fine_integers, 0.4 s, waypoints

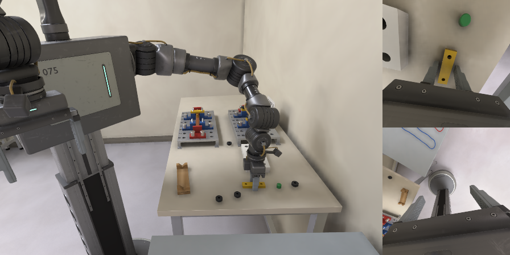R 352 -159 390, 0 0 -100, 0 -100 0, 110. L 456 436 13, 0 0 -100, 67 -74 0, 38. Camera 801 -205 611, -66 61 -43, 70 71 -6
35227,-15934,38970,31371,-59,-21,11000,45578,43632,1278,-29278,-11317,52,3794

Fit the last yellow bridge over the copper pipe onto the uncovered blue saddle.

35207,-15964,38968,31371,-69,-19,11000,45518,43591,1269,-29294,-11322,-79,0
